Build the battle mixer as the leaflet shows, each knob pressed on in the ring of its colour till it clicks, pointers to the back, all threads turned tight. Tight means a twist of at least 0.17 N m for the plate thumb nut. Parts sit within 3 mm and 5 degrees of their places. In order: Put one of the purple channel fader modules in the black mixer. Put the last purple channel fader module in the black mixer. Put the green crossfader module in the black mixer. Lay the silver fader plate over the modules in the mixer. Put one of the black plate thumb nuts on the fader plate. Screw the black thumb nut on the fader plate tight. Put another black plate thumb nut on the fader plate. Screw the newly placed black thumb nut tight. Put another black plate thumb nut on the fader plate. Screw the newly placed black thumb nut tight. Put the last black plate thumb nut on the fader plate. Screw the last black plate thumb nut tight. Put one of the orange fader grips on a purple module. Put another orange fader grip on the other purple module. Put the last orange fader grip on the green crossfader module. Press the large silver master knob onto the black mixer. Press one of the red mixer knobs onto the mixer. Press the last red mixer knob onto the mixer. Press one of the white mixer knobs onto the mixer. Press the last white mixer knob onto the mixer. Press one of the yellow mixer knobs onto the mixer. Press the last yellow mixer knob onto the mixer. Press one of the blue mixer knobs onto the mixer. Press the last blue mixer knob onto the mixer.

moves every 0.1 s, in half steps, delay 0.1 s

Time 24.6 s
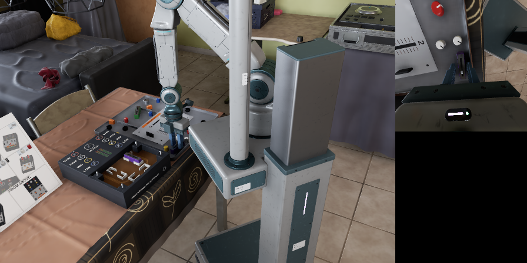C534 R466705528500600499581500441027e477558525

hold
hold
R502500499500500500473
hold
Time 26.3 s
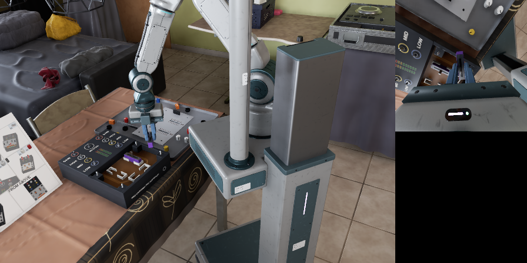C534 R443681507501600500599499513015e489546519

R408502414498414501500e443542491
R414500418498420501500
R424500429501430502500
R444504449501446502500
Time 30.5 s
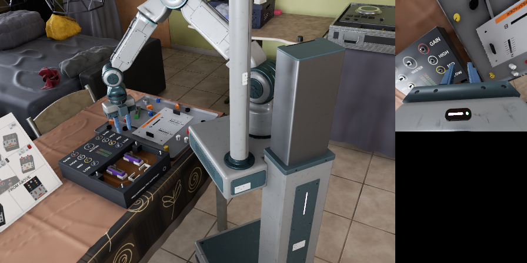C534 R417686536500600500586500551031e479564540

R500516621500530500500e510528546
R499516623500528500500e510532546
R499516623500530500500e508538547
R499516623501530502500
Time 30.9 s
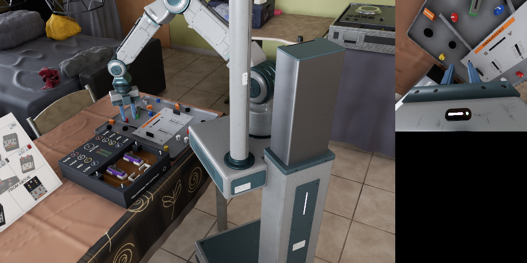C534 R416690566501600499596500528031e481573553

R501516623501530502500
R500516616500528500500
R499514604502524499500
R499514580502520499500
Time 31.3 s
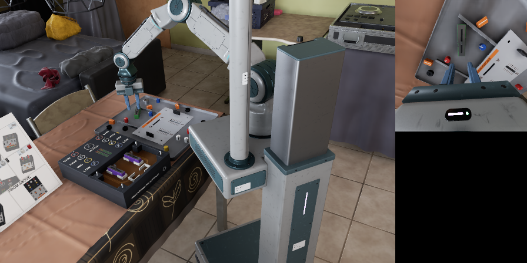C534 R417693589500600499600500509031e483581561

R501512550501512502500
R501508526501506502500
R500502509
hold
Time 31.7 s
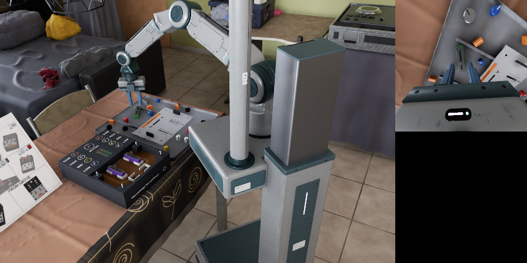C534 R417695599500600500600500501031e483588565

hold
R500500500
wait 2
R500510500
R501520502
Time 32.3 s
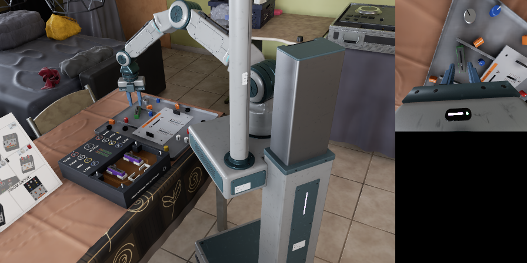C534 R416695599500600500600500501031e483588565

R499532503
R499538503501498502500
R501536502
R503526501
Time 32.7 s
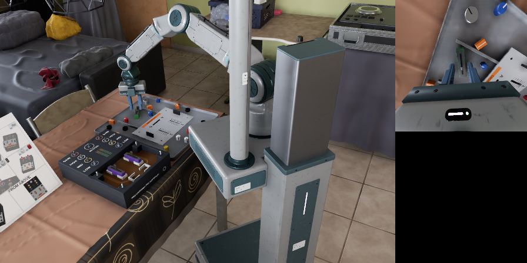C534 R416703599500600500600500502031e481594566

R500512500
hold
hold
hold
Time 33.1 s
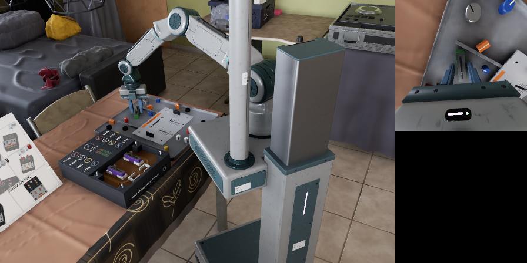C534 R417705599499600500600501502031e481595566

R500500500500500500469
hold
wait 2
R500492500
R500480500
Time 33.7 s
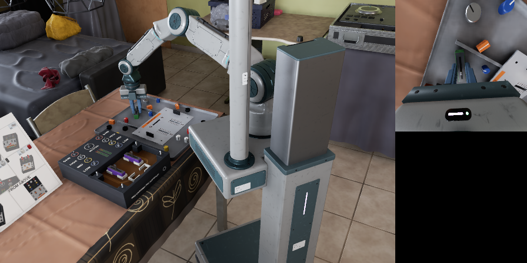C534 R416705599499600500600501502019e481595566

R502466490500502500500
R506452471498504501500
R509450443500508500500
R516462414500514500500
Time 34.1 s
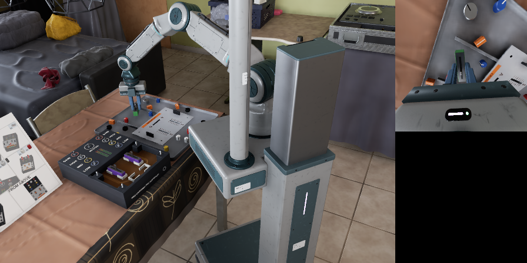C534 R417697595499600500600501499019e483584563

R520474394499516498500
R522476389499516498500
R521474387499516498500
R520474385500518500500
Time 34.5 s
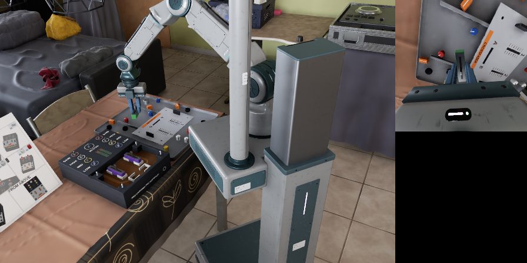C534 R421692575499600500599501489019e483573555

R519474386500518500500
R519474388499516498500
R519476388497516499500
R520478385498516501500
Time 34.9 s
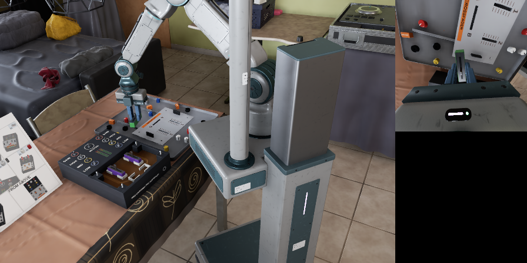C534 R425686550500600501597500476019e482560540

R520480385500516500500e500462423
R520484385499518498500e498470422
R520492383499518498500
R520496385500516500500
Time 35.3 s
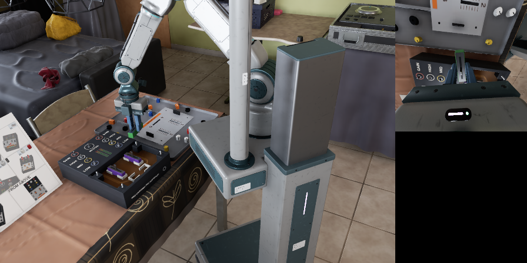C534 R430681521500600500592500462019e482551520

R520498383500516500500
R520500383498516501500
R519502392497516499500
R518502404499514498500
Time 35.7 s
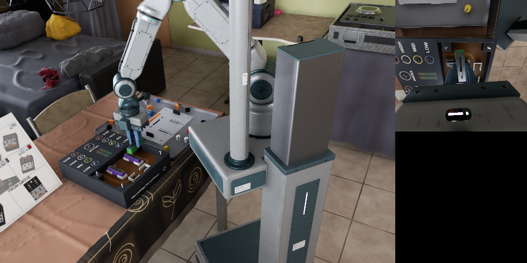C534 R434681499500600500588500452019e481549508

R515504427500510500500
R508508455500506500500
R503508479
hold
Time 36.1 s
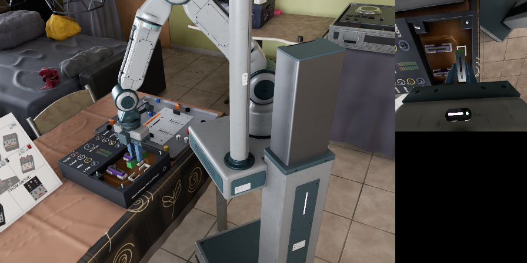C534 R437682483500600500584500445019e481549498

hold
hold
hold
hold
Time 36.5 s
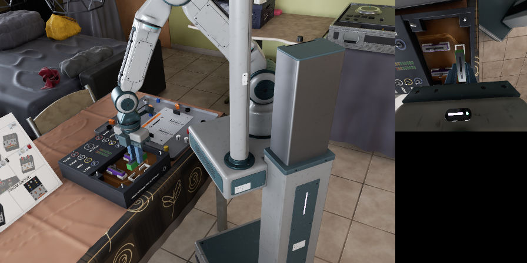C534 R437683482501600500583499445019e480549497

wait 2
R500512500
R500526500
R500538500
R501542502
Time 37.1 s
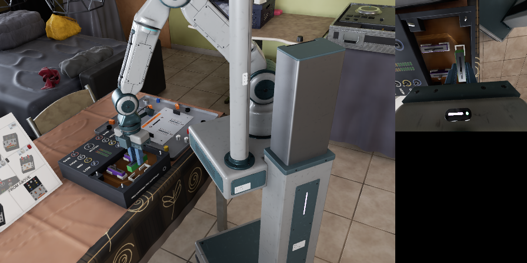C534 R437686482501600500584500445019e478551497

R501536502
R500526500
R500518500
R500516500
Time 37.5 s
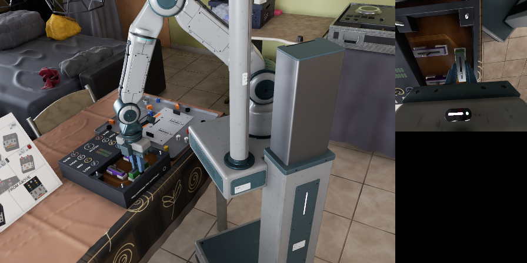C534 R437693482501600500583499445019e473555496

R500508500
R500506500
hold
hold
R500506500498500501510
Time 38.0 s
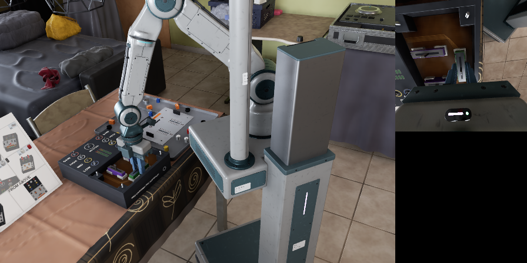C534 R437695482501600500583500445019e472556495

R500506500498500501506
hold
hold
R500492500
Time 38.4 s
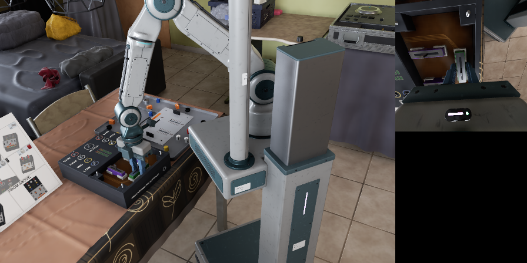C534 R437696482500600500584499445025e472557496

R500480500
R501462502500502500500
R501440502
R501438517500512500500
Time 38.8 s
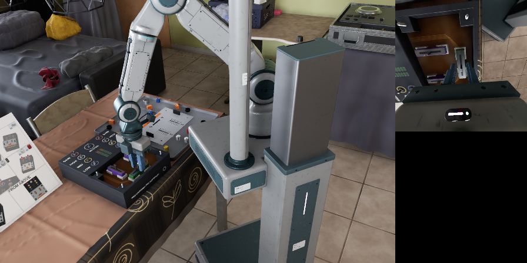C534 R437690482500600500583500444025e475554497

R500458544500528500500
R501482570499546498500
R502500596499562498500
R500508612500572500500e500502533
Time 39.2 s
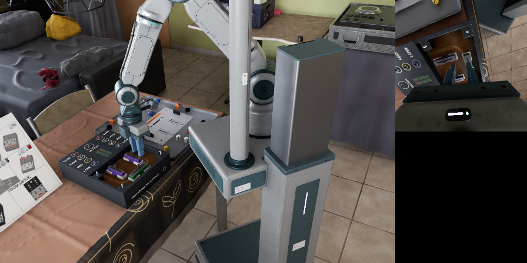C534 R437682494501600499566499425025e482548502

R500510616500574500500
R500510616500574500500
R500512616500576500500
R501520614502574499500
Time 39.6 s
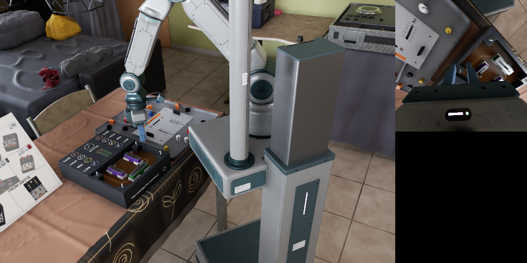C534 R437684519500600499515499401025e481549510

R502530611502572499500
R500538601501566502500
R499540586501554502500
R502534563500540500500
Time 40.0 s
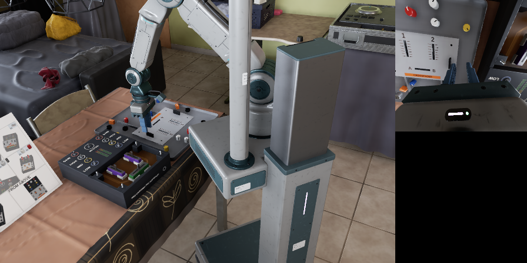C534 R437691542500600499463499407025e477555521

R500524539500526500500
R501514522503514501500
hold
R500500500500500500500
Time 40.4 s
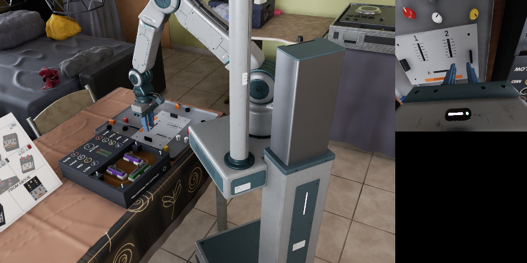C534 R437696550500600500447500415025e474561526

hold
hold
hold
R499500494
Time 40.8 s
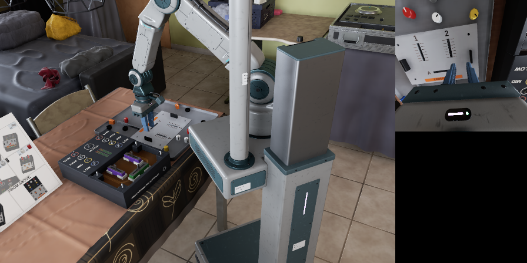C534 R437696550500600499448500415025e474561526

R498500486500498500500
R497502473500496500500
R498502466500494500500
R498500472500494500500
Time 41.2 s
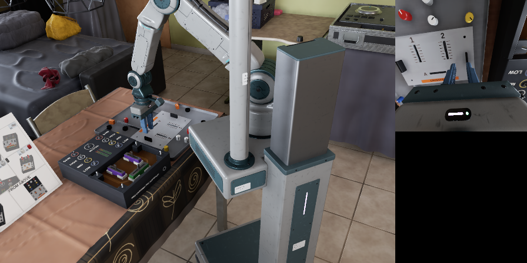C534 R437696546500600499449500414025e474561524

R498500481
R498500490
hold
hold
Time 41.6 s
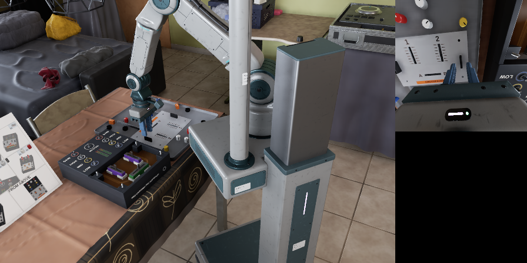C534 R436697542500600500451500413025e473560522

hold
hold
R501510502504500505497
R501520502506500508500
R500528500505500506500
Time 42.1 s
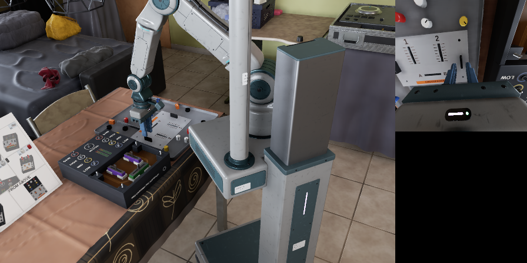C534 R436698542498600501451500413022e473560522

R501532502504500505500
R501530502
R500524500
hold
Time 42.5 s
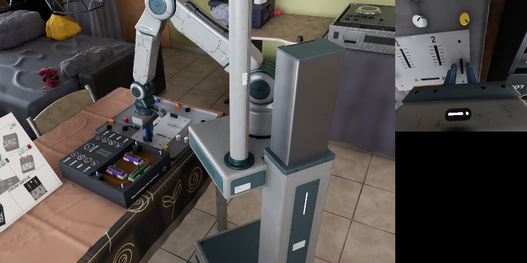C534 R436704543495600504451501413022e470564523

R498504501
hold
hold
R502500499500500500478
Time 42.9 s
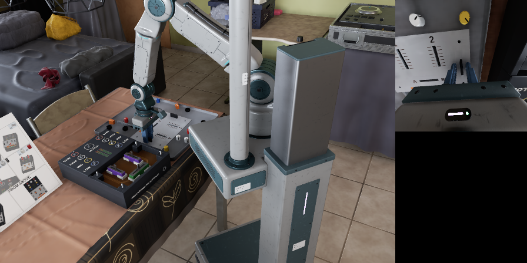C534 R436706543495600504451501413022e469565523

hold
R500498500
hold
R500496500
